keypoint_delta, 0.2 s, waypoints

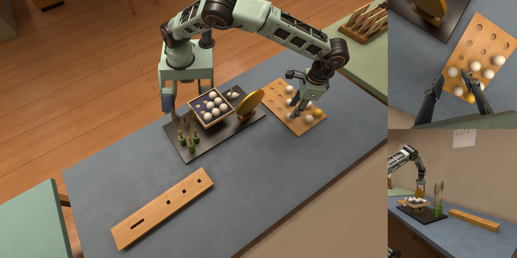R 370 686 446, -2 100 0, 21 0 98, 52. Base. Camera 772, -7 88 47, 100 8 0

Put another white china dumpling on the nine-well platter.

R502509500501500500501500500 B500500500
